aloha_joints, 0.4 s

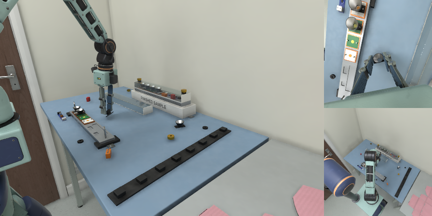R joints -33 39 -7 106 21 37 -107, 436 261 51, -7 13 -99, 88 48 0, 34. Torso joints 408. Base. Camera 97 -579 355, 59 73 -34, 77 -64 -4
[-0.583, 0.675, -0.119, 1.851, 0.365, 0.651, -1.875, 0.25, 0.408, 0.000, 0.000, 0.000]

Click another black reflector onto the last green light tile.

[-0.222, 0.757, 0.091, 1.810, 0.596, 0.774, -2.251, 0.17, 0.409, 0.000, 0.000, 0.000]
